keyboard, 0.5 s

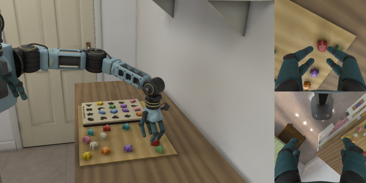R -386 293 665, 0 100 0, 48 0 88, 112, tips 19 -66 131, 19 66 131, -19 66 131, -19 -66 131. L 69 560 940, -1 100 0, 60 1 -80, 34, tips 19 25 131, 19 -25 131, -19 -24 131, -19 25 131. Base. Camera 1513, 1 36 93, 100 -2 0

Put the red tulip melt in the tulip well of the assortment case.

L> d1 f4 s3 x1
